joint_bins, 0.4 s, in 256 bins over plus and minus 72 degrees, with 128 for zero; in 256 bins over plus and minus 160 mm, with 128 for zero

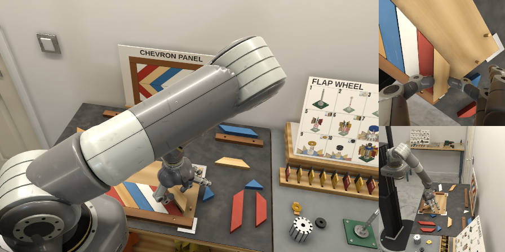R joints 49 63 38 129 -117 41 100, 436 -77 904, 7 -4 -100, 84 -53 8, 27, tips 0 -28 158, 30 111 168, 0 22 161, -30 112 168. Torso joints 974. Base. Camera -117 -325 1794, 68 26 -69, 38 -92 3

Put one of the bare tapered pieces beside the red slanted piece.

128 131 126 126 125 127 129 20 128 128 128 128 128 128 128 128 128 128 128 128 128 128 128 128
